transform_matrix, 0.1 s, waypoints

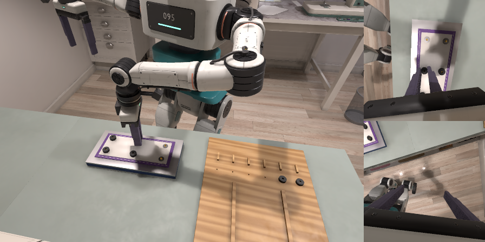R 299 -329 230, 0 0 -100, 0 -100 0, 128. L 439 71 48, 0 0 -100, 80 60 0, 20. Base. Camera 766 479 587, -61 -42 -67, -57 82 0
right matrix: 1.000 -0.002 0.000 0.299 -0.002 -1.000 0.001 -0.329 0.000 -0.001 -1.000 0.230; gripper: 0.128
left matrix: -0.602 0.799 -0.002 0.439 0.799 0.602 -0.002 0.071 0.000 -0.003 -1.000 0.048; gripper: 0.020
base: 0.000 0.000 0.000

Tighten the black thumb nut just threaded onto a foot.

right matrix: 1.000 -0.001 0.000 0.299 -0.001 -1.000 0.001 -0.329 0.000 -0.001 -1.000 0.230
left matrix: -0.531 0.848 -0.002 0.439 0.848 0.531 -0.002 0.071 0.000 -0.003 -1.000 0.049; gripper: 0.029
